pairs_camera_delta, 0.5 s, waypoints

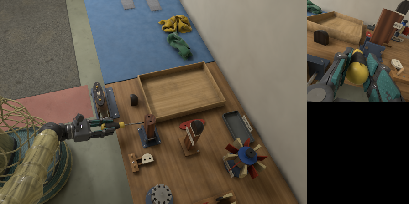R -192 108 996, 89 -7 44, 31 81 -49, 31. Base. Camera 983, 5 -53 -85

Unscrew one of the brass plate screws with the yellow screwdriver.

position x=+2 y=-47 z=-78 rotation rx=+2.6 ry=-18.3 rz=+18.1 grip=-30 | base forward=+0 left=+0 turn_left=+0.0
